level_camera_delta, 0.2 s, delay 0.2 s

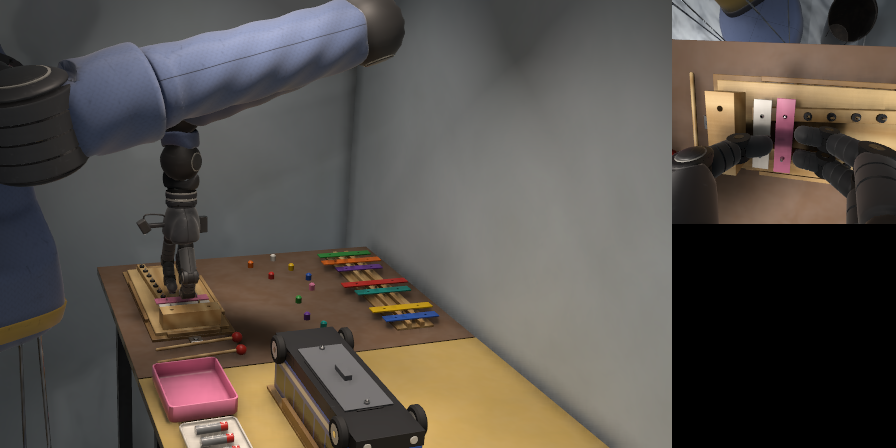R -262 676 1605, 3 100 -9, -37 9 93, 23, tips 0 -25 159, 15 21 161, -15 21 160. Base. Camera 719, 2 31 95, 100 -6 0

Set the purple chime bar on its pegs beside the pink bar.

R566476551502500500502t500501500i500502500m500502500 B500500500
